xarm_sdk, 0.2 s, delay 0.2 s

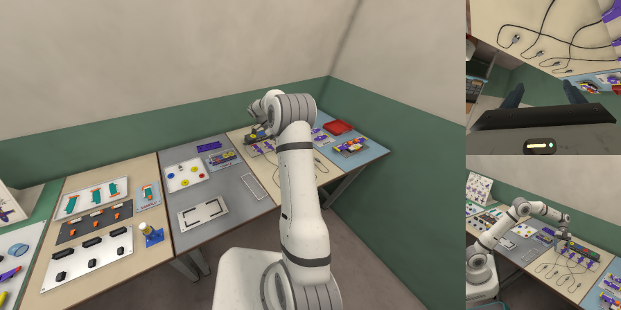R 613 -33 939, -32 -70 -64, 95 -23 -23, 81. Base. Camera 5 159 1442, 71 8 -70, 11 -99 0
arm.set_servo_cartesian([612.8, -32.6, 938.8, -160.3, 47.4, 91.2])
arm.set_gripper_position(624)
base.move(0.0, 0.0, 0.0)

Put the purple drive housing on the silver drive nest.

arm.set_servo_cartesian([662.4, 81.6, 937.8, -165.7, 35.4, 96.9])
arm.set_gripper_position(601)
